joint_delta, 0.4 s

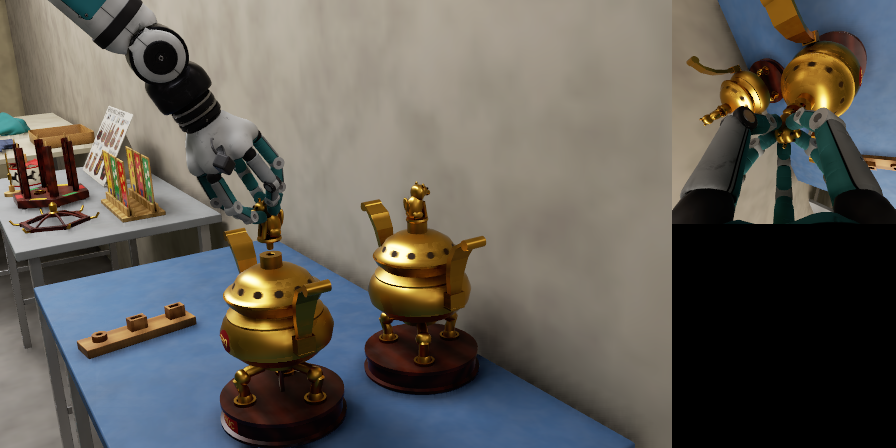R joints -21 8 127 7 15 -118, 550 198 329, 45 21 -87, -64 75 -15, 21, tips 0 -18 145, 17 -6 145, 11 15 145, -11 15 145, -16 -5 144. Torso joints 777. Base. Camera 590 -800 587, 6 96 -28, 100 -8 -6

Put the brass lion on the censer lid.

R502510508536480470486t500515491i485508490m490482487r511483488l511505494 B500500500
